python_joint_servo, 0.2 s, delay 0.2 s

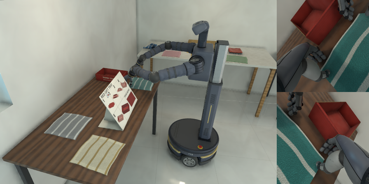R joints 89 21 -110 65 79 -39 32, 697 -87 808, -3 -1 -100, 92 39 -4, 33, tips 15 24 124, 21 70 125, 4 72 125, -12 72 122, -28 74 109. L joints 76 26 -87 70 62 -51 30, 687 104 802, -3 1 -100, -93 36 4, 33, tips 15 -23 124, 21 -71 125, 4 -71 125, -13 -72 121, -28 -74 109. Torso joints 618. Base. Camera 58 1694 1703, 27 -82 -50, -95 -31 -1
right.servo_j([1.545, 0.367, -1.911, 1.140, 1.379, -0.688, 0.551])
right.gripper.move(0.033)
right.move_thumb(0.015, 0.024, 0.124)
right.move_index(0.021, 0.070, 0.125)
right.move_middle(0.004, 0.072, 0.125)
right.move_ring(-0.012, 0.072, 0.122)
right.move_little(-0.028, 0.074, 0.109)
left.servo_j([1.321, 0.453, -1.514, 1.214, 1.087, -0.892, 0.518])
left.gripper.move(0.033)
left.move_thumb(0.015, -0.023, 0.124)
left.move_index(0.021, -0.071, 0.125)
left.move_middle(0.004, -0.071, 0.125)
left.move_ring(-0.013, -0.072, 0.121)
left.move_little(-0.028, -0.074, 0.109)
torso.move(0.618)
base.move(0.000, 0.000, 0.000)

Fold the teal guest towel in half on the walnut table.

right.servo_j([1.519, 0.354, -1.909, 1.107, 1.375, -0.672, 0.539])
right.gripper.move(0.034)
right.move_thumb(0.015, 0.022, 0.124)
right.move_index(0.022, 0.071, 0.125)
right.move_middle(0.004, 0.071, 0.125)
left.servo_j([1.309, 0.446, -1.515, 1.196, 1.082, -0.878, 0.512])
left.gripper.move(0.034)
left.move_thumb(0.015, -0.022, 0.124)
base.move(0.000, 0.000, -0.001)
